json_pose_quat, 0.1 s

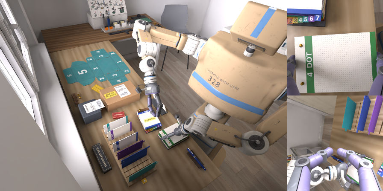R 448 -157 285, 35 65 -68, -5 -71 -70, 6, tips 0 -12 145, 0 11 145. L 315 -98 34, -9 -40 -91, -96 27 -3, 126, tips 0 82 140, 0 -83 141. Base. Camera 861 111 914, -52 -45 -72, -70 71 7
{"right": {"position": [0.448, -0.157, 0.285], "rotation": [0.370, -0.911, 0.093, -0.156], "gripper": 0.006, "thumb": [0.000, -0.012, 0.145], "index": [0.000, 0.011, 0.145]}, "left": {"position": [0.315, -0.098, 0.034], "rotation": [0.160, 0.587, -0.781, 0.138], "gripper": 0.126, "thumb": [0.000, 0.082, 0.140], "index": [0.000, -0.083, 0.141]}, "base": [0.000, 0.000, 0.000]}

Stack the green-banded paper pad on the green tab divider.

{"right": {"position": [0.458, -0.146, 0.280], "rotation": [0.406, -0.882, 0.204, -0.125], "thumb": [0.000, -0.010, 0.145], "index": [0.000, 0.008, 0.144]}, "left": {"position": [0.316, -0.098, 0.034], "thumb": [0.000, 0.089, 0.135], "index": [0.000, -0.089, 0.136]}}
